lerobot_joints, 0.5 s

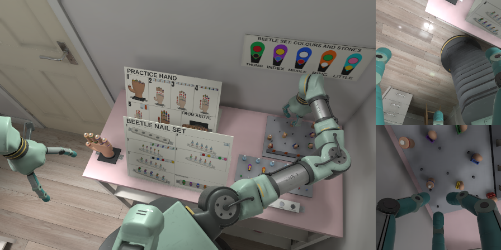R joints 114 113 -108 78 -135 109 34, 160 -753 103, 3 -3 -100, 22 97 -2, 29, tips 0 -23 146, 19 11 146, -20 11 147. L joints 121 26 -90 96 -104 125 -62, 441 99 397, 0 0 -100, 0 -100 0, 142, tips 0 82 147, 71 -41 147, -71 -41 147. Torso joints 368. Base. Camera -84 -89 1149, 43 -25 -87, -63 -77 -8
{"right_j1.pos": 114.1, "right_j2.pos": 113.2, "right_j3.pos": -108.1, "right_j4.pos": 77.8, "right_j5.pos": -135.2, "right_j6.pos": 108.8, "right_j7.pos": 33.7, "right_grip.pos": 21, "right_thumb_x.pos": 0.0, "right_thumb_y.pos": -23.0, "right_thumb_z.pos": 146.4, "right_index_x.pos": 19.3, "right_index_y.pos": 11.2, "right_index_z.pos": 146.3, "right_middle_x.pos": -19.9, "right_middle_y.pos": 11.5, "right_middle_z.pos": 146.5, "left_j1.pos": 121.2, "left_j2.pos": 26.3, "left_j3.pos": -89.9, "left_j4.pos": 95.8, "left_j5.pos": -104.4, "left_j6.pos": 125.2, "left_j7.pos": -61.6, "left_grip.pos": 100, "left_thumb_x.pos": 0.0, "left_thumb_y.pos": 82.0, "left_thumb_z.pos": 146.6, "left_index_x.pos": 71.1, "left_index_y.pos": -41.1, "left_index_z.pos": 146.5, "left_middle_x.pos": -71.1, "left_middle_y.pos": -41.1, "left_middle_z.pos": 146.5, "t1.pos": 368.5, "forward.pos": 0.0, "left.pos": 0.0, "turn_left.pos": 0.0}

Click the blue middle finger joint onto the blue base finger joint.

{"right_j1.pos": 122.0, "right_j2.pos": 111.3, "right_j3.pos": -120.2, "right_j4.pos": 68.8, "right_j5.pos": -131.6, "right_j6.pos": 99.9, "right_j7.pos": 33.6, "right_grip.pos": 21, "right_thumb_x.pos": 0.0, "right_thumb_y.pos": -23.0, "right_thumb_z.pos": 146.4, "right_index_x.pos": 18.9, "right_index_y.pos": 11.2, "right_index_z.pos": 146.0, "right_middle_x.pos": -20.3, "right_middle_y.pos": 12.1, "right_middle_z.pos": 146.7, "left_j1.pos": 121.1, "left_j2.pos": 26.4, "left_j3.pos": -89.8, "left_j4.pos": 96.1, "left_j5.pos": -104.5, "left_j6.pos": 125.1, "left_j7.pos": -61.4, "left_grip.pos": 100, "left_thumb_x.pos": 0.0, "left_thumb_y.pos": 82.0, "left_thumb_z.pos": 146.6, "left_index_x.pos": 71.1, "left_index_y.pos": -41.1, "left_index_z.pos": 146.5, "left_middle_x.pos": -71.1, "left_middle_y.pos": -41.1, "left_middle_z.pos": 146.5, "t1.pos": 369.9, "forward.pos": 0.1, "left.pos": -0.1, "turn_left.pos": 0.0}
